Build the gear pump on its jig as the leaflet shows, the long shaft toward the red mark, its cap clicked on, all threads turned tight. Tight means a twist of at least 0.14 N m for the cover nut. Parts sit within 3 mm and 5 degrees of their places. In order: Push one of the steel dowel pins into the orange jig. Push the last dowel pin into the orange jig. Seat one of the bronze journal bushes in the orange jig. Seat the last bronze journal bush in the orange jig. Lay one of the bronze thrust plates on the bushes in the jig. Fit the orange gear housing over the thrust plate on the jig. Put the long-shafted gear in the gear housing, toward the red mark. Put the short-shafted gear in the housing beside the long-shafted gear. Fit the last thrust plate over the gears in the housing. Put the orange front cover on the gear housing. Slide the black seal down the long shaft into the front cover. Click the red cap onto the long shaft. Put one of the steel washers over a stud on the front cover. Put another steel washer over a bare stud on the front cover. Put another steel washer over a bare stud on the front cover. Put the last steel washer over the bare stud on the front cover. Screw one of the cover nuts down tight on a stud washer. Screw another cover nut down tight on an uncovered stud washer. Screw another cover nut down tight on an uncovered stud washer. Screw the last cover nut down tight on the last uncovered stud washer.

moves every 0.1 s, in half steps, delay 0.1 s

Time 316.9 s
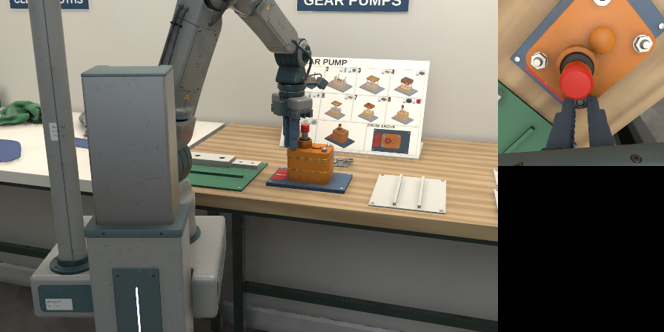C518 R525601596500600500544500410012e482499532

R502500505500620500500
R502498505500612500500
R503498504501574498500
R502498501501532498500
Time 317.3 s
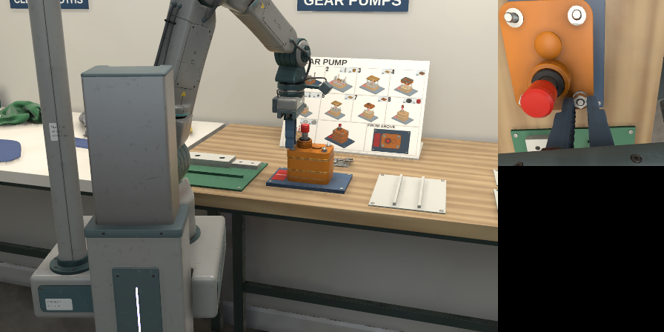C518 R525601598499600500464499407012e479498537

hold
hold
R501498498500452500510
R500498496500406500506e505502489
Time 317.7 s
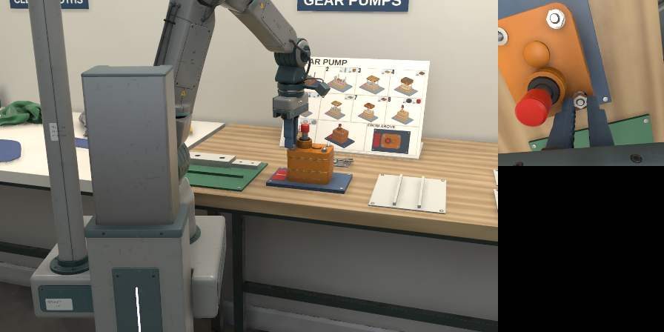C518 R525601598500600500451500413012e478498537

R501500494500382500500
R499502493500380500500
R501500494500378500500e520504476
R503500493500380500500
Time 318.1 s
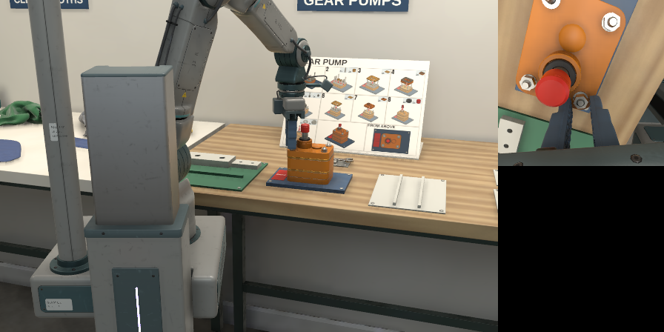C518 R525601597500600500521500402018e481499534

R502500496500380500500
R504500495500380500500
R506500496500380500500e547524460
R505500498500388500500
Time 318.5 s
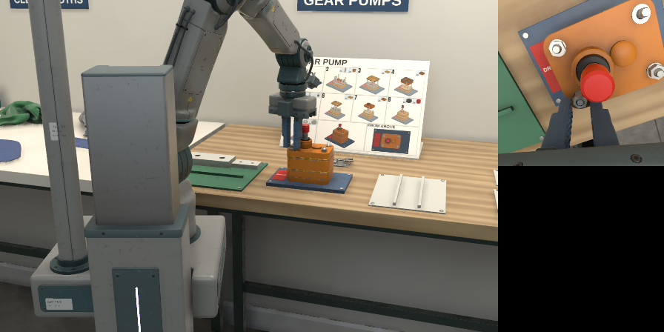C518 R526600596500600500587500451018e488501527

R504500500500426500500
hold
hold
hold
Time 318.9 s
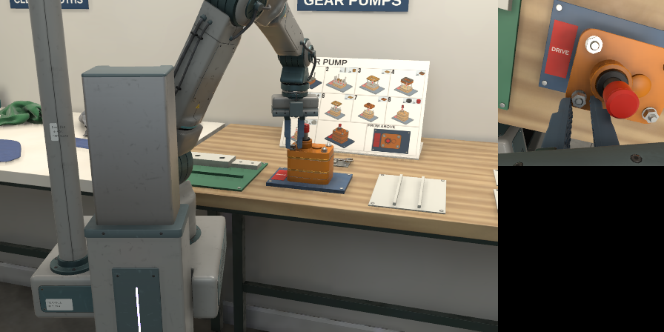C518 R527600596500600500600500503018e495505522

hold
R497500501500546500482
R495500502500592500500
R495500502498618499500
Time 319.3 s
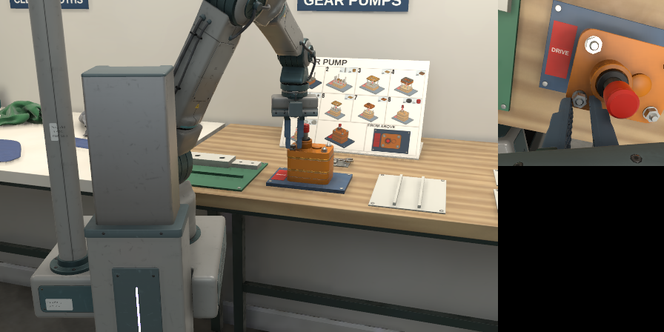C518 R526600596499600500600501493012e493504523

R496500505500622500500
R496500505500622500500
R497500505501620498500
R499500506500620500500
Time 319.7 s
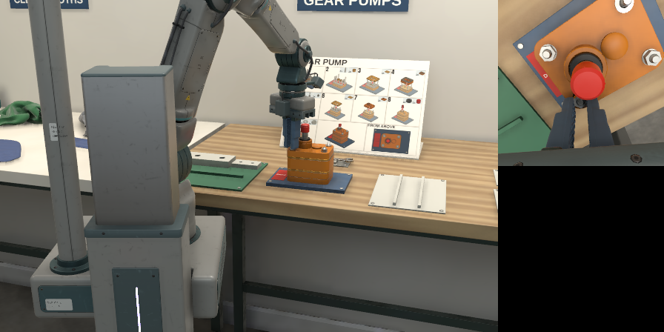C518 R525601596500600500561500421012e483500531

R499500506500620500500
R502500505500620500500e482494525
R502500505500612500500
R503500504500574500500
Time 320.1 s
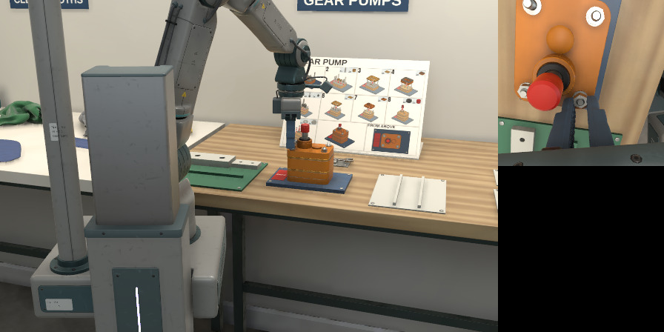C518 R525601597500600500483500402012e479498536

hold
hold
hold
R502500496500454500510
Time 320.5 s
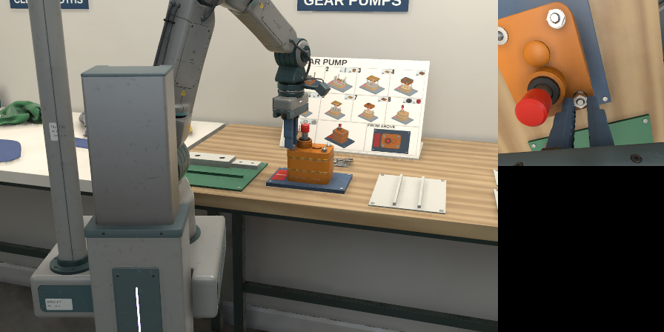C518 R525601598500600500452500412012e478498538

R501500494500406500506
R499500493500380500500
R498500495500380500500
R501500494500380500500
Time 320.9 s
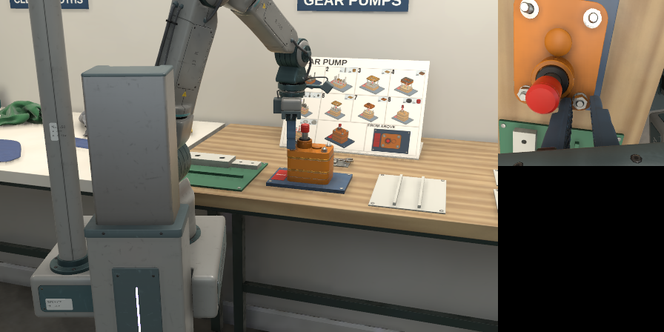C518 R525601597500600500501500400018e480499535

R503500495500380500500
R504500495500380500500e536516466
R504500495500380500500
R506500496500380500500
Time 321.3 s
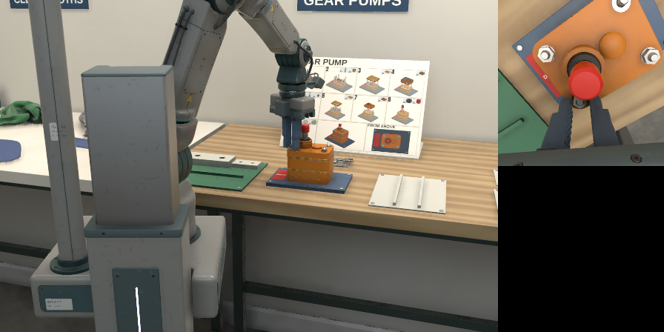C518 R526601596500600500575500434018e487501528

R505500498500388500500
R504500500500428500500
R502500501500470500500
hold
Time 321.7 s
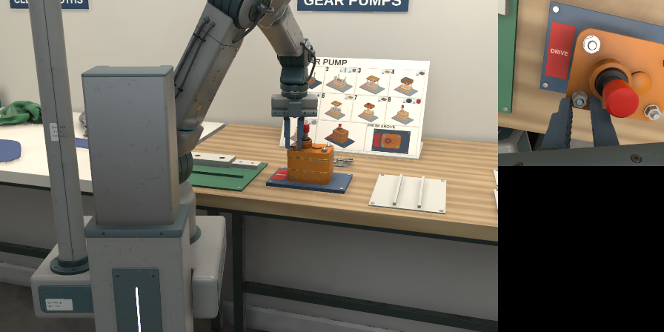C518 R527601596500600500600500500018e497507520

hold
R497500501500548500482
R493500501500594500500
R492500503498618499500
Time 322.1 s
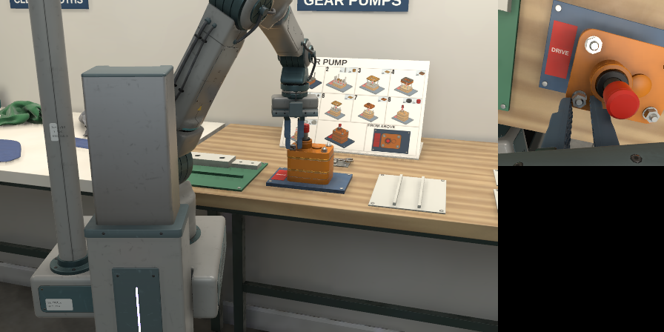C518 R527601596499600500600501493016e496506521

R496500505500620500500
R497500505500620500500
R497500505500620500500
R499498506500620500500
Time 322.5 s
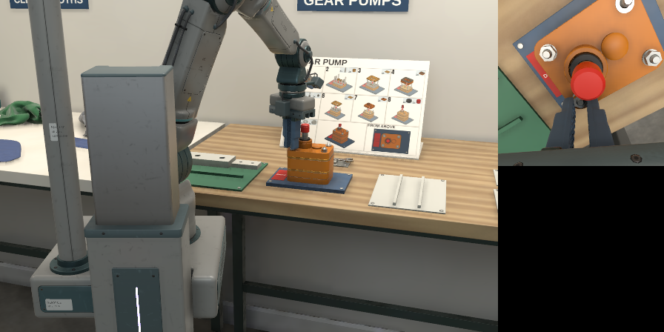C518 R525601596500600500562500421012e485500530

R501498507501620498500
R502498505501620498500
R504498506500612500500e483494523
R503498504500574500500
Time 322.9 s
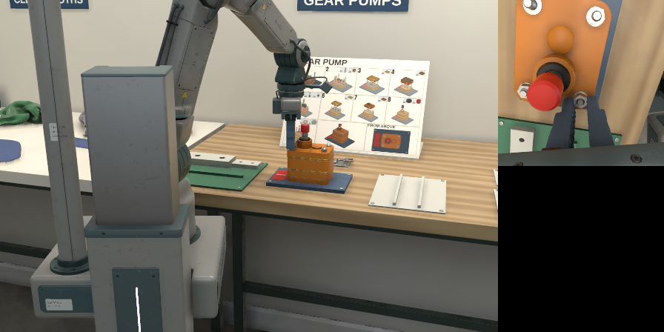C518 R525601597500600500483500401012e480499535

R502498501500532500500
hold
hold
R502498496501452498510
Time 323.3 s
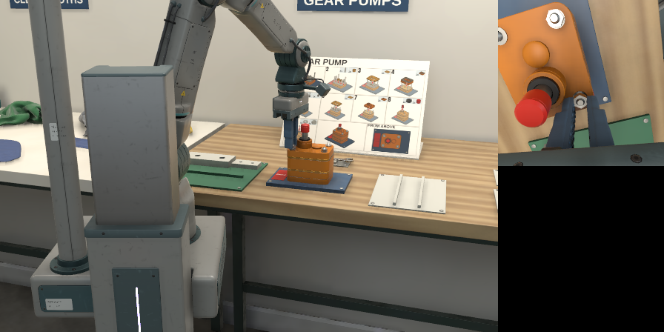C518 R525601598499600500451500413012e478498537

R501498494501406498506
R501498494500380500500
R498502495498380499500e518506480
R501502494498380499500
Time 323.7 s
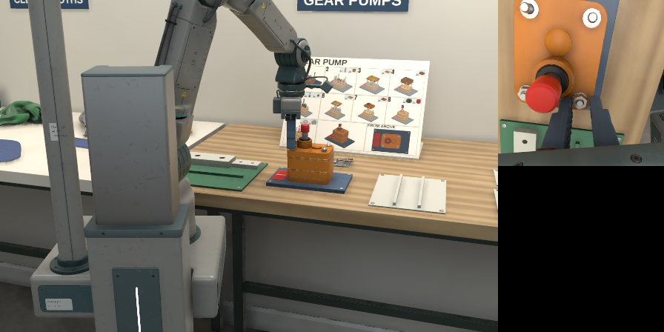C518 R525600597500600500501500400018e480499535

R501500494500380500500
R505500494500380500500e538516465
R506500496500380500500e545520461
R505500498500380500500
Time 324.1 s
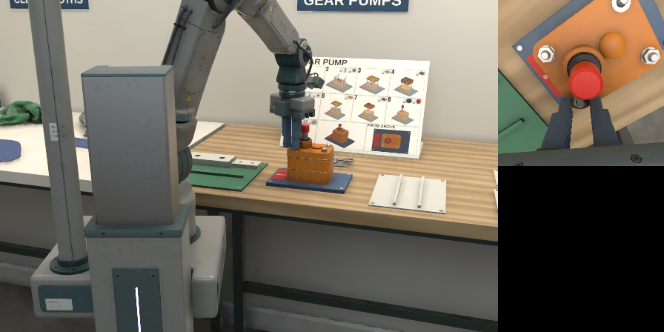C518 R526601596500600500575500434018e486501529

R505500498500388500500
R505500498500426500500
hold
hold
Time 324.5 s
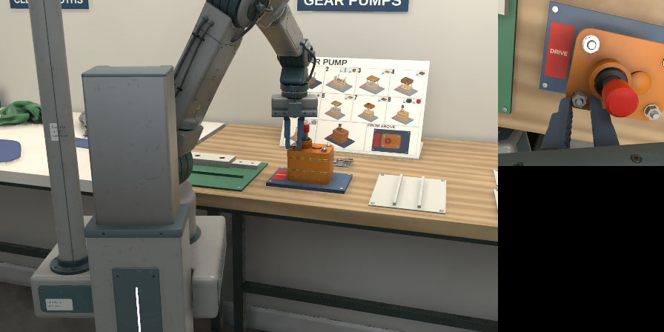C518 R527601595500600500600500500018e496506521

hold
hold
R496500500500546500482
R495500502500592500500
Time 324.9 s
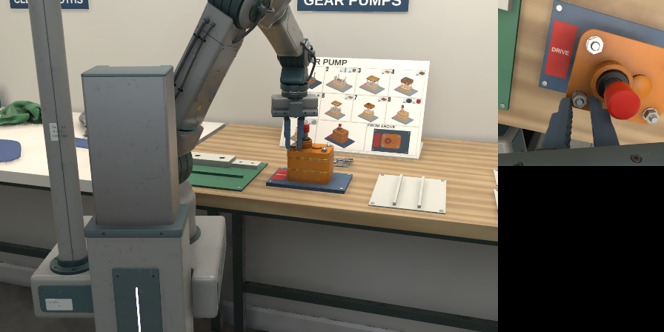C518 R527601596500600500600500500018e496506521

R494500504498618499500
R496500505500620500500
R497500505500620500500
R499500506500620500500
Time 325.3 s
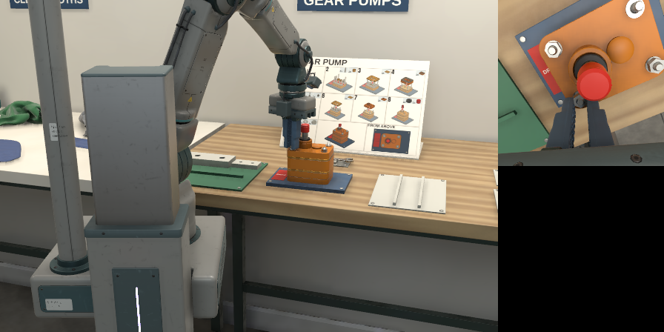C518 R525601596500600500570500428012e486501529

R499500506500620500500
R501500507501620498500
R504500506501620498500e477494527
R504500506501612498500
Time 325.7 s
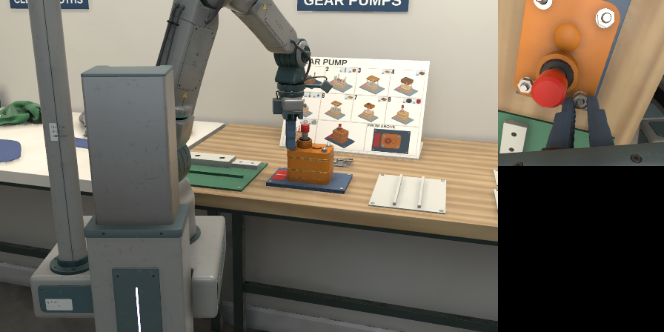C518 R525601597500600500493500400012e481499535

R503498504500574500500
R502498501500532500500
R503498499
hold
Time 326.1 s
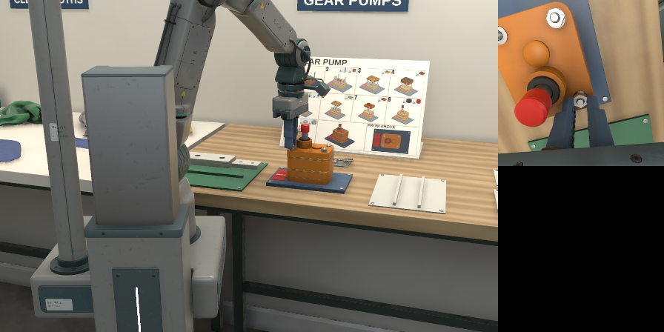C518 R525601598500600500451499413012e478498537

hold
R502498496501452498510
R501498494501406498506
R499500493500380500500e510502483
R499502493500380500500
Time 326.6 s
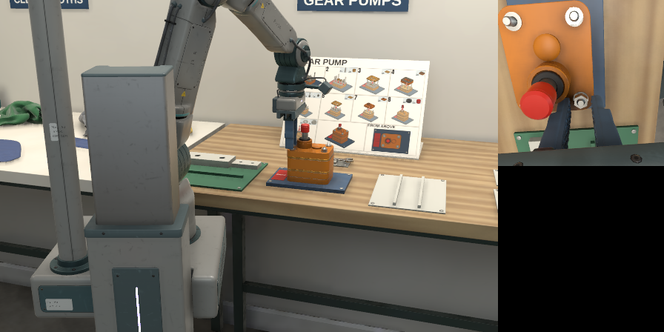C518 R525600597500600500480500402018e479499536

R500502496500380500500
R503500493500380500500e529510472
R504500495498380499500
R506500496498380499500
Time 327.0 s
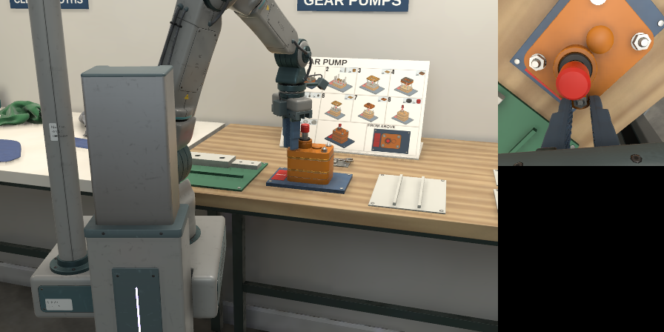C518 R525601596500600500559500419018e483500531

R505500498500380500500
R506500496500388500500
R503500499500426500500
hold
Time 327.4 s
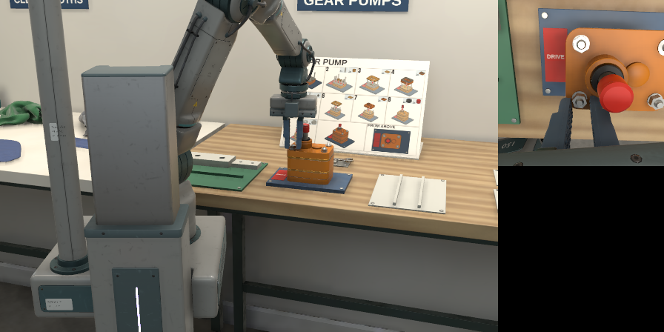C518 R527601596500600500599500489018e494505523

hold
R500500500500500500500
hold
hold
R497500501500548500482
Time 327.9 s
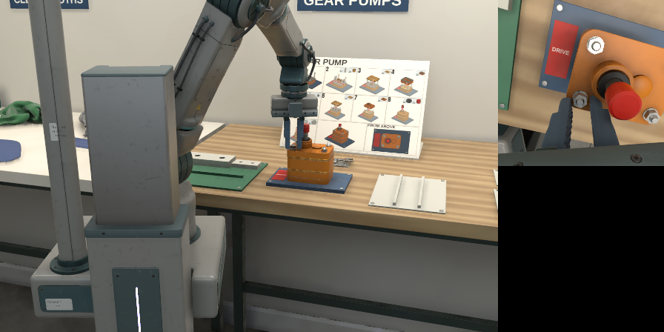C518 R527601596500600500600500503018e496506521

R495500502500594500500
R495500502500618500500
R496500505500620500500
R497500505500620500500
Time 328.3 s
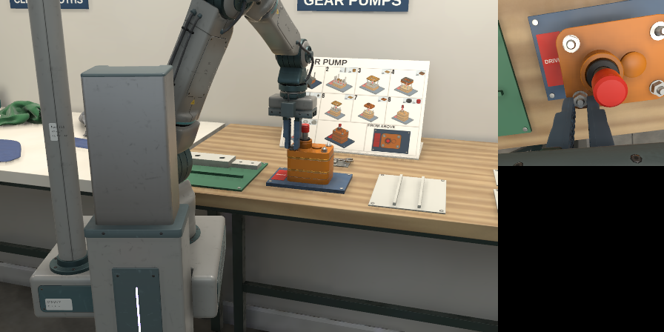C518 R526601596500600500588500453012e489502527

R497498505500620500500
R499498506500620500500e467490533
R501498507500620500500
R502498505500620500500
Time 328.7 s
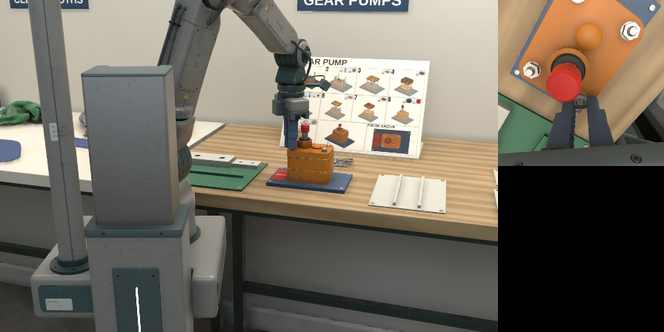C518 R525601597500600500524500403012e481499534

R504498506500612500500
R503498504500574500500
hold
hold
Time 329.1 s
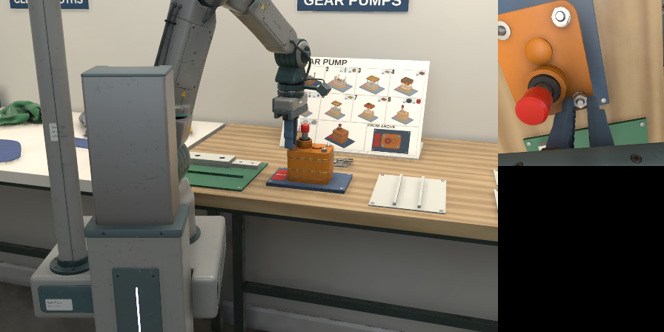C518 R525601598499600500454500411012e479499537

hold
R502498496501454498510e498498499
R501498494501408498506
R501498494498380499500
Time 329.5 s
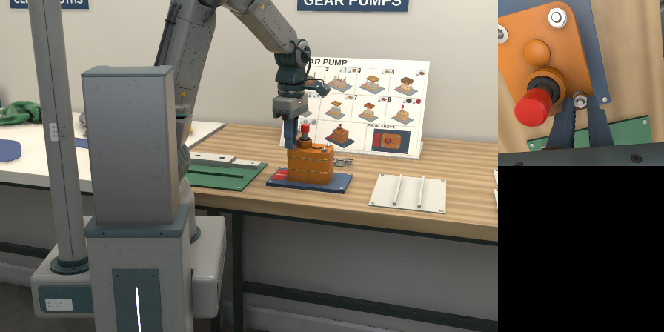C518 R525601598499600500460500408012e479498537

R499500493498378499500e516506481
R503502495500380500500
R503500495500380500500
R504500495500380500500e535514468
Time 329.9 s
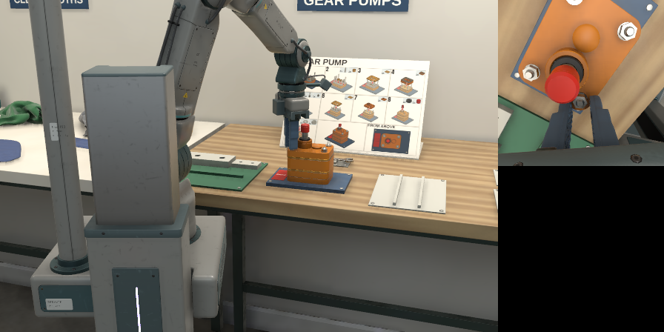C518 R525601597500600500541500409018e482499533

R504500495500380500500
R504500497500380500500
R505500498500388500500
R505500498500426500500
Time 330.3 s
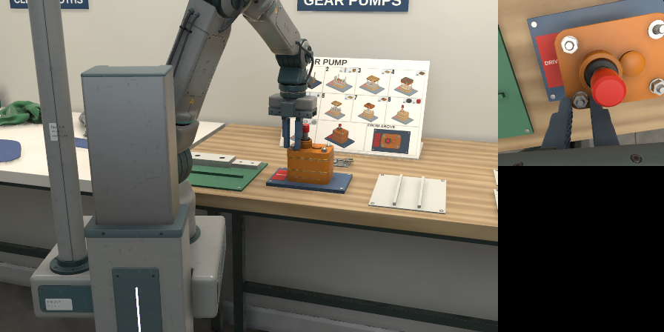C518 R526601596500600500595500470018e490503525

hold
hold
hold
hold
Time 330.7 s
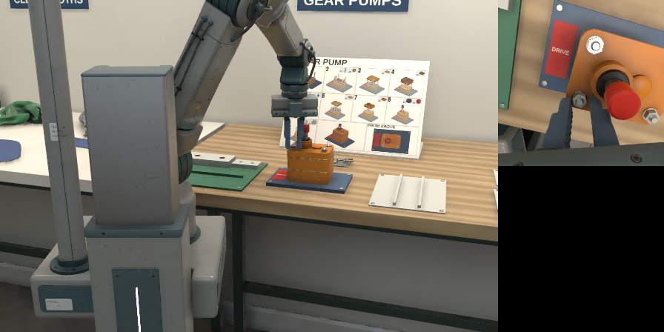C518 R527601596500600500600500502018e495506521

R497500501500546500482
R495500502500592500500
R494500504498618499500
R496500505500620500500
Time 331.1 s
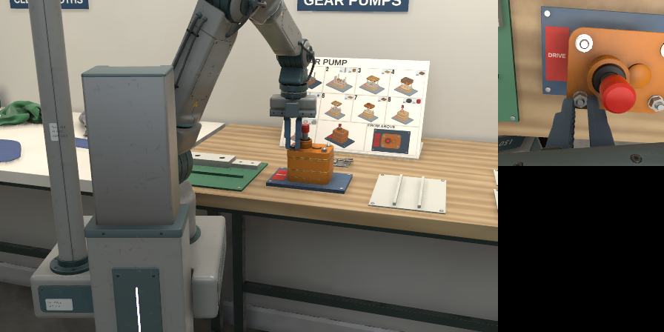C518 R526601596500600500596500473012e491503525

R497500505500620500500
R497500505500620500500
R499500506500620500500e469490534
R501500507500620500500
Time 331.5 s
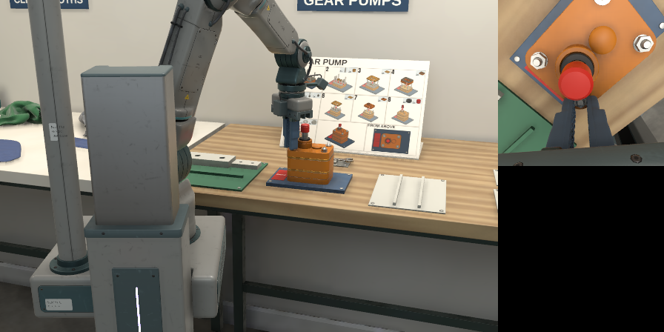C518 R525601596499600500544500410012e482499532

R502500505500620500500
R504500506500612500500
R503500504500574500500
hold
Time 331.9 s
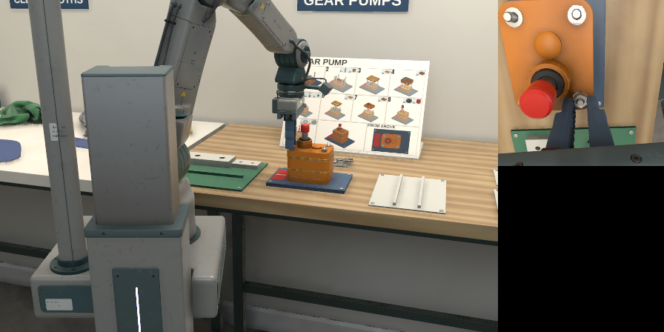C518 R525601598499600500464500407012e479498537

R503498499500506500500
hold
hold
R502500496499452497510
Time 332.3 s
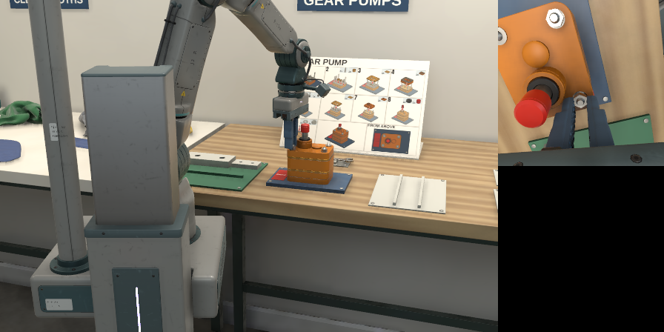C518 R525601598499600500451500413012e479498537

R501500494499406497506
R499500493500380500500
R501500494499380502500e520506476
R503500495500380500500
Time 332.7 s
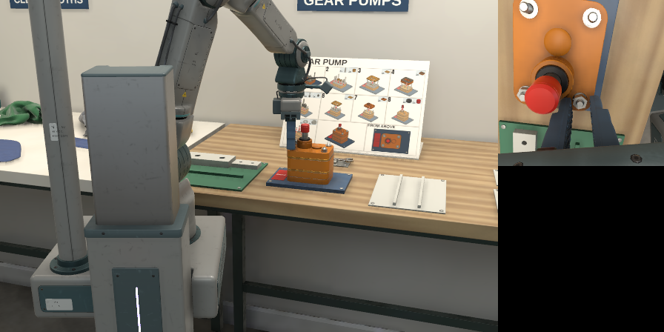C518 R525601597500600500501500400018e480499534

R503500495500380500500
R503500495500380500500
R504500495500380500500
R505500498500380500500
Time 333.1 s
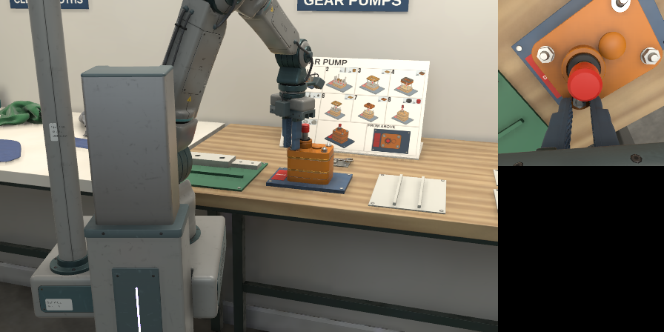C518 R526601596500600500575500433018e487501528

R505500498498388499500e554530459
R503500499500426500500
R500500500500470500500
R500500500
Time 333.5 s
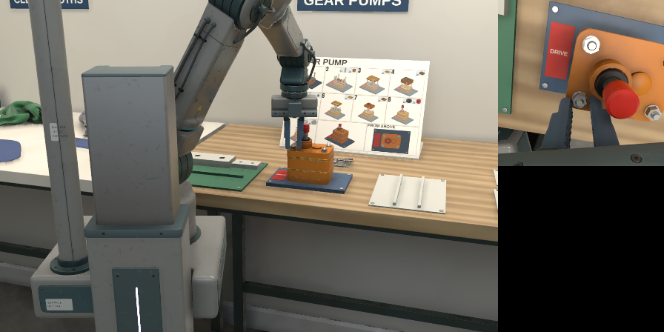C518 R527601596500600500600500500018e497507520

hold
R500500500500500500500
hold
hold
R497500501500546500482
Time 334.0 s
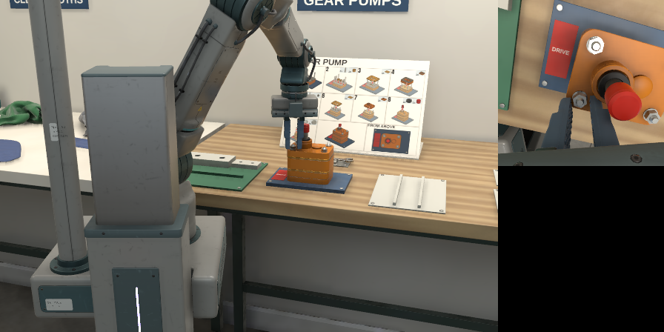C518 R527601596500600500600500502018e497507520

R495500502500594500500
R495500502498620499500
R496500505500620500500
R497500505500620500500
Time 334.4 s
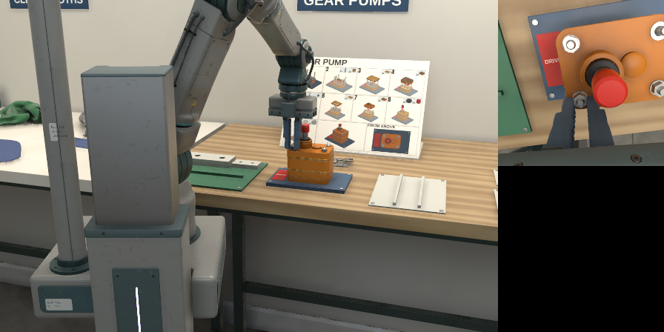C518 R526601596500600500588500453012e490503526

R497500505501620498500
R499498506501620498500
R501498507500620500500
R502498505500620500500e481494526
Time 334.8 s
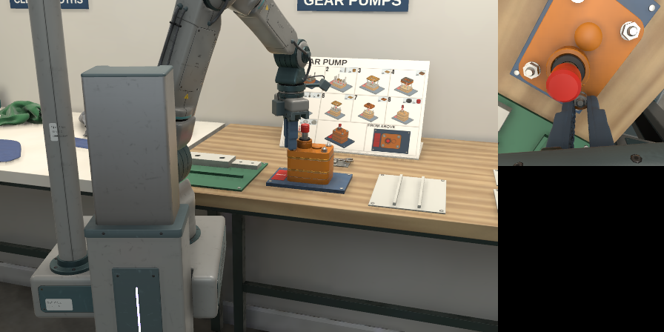C518 R525601597500600500524500403012e482499533

R504498506500612500500
R503498504501574498500
hold
hold
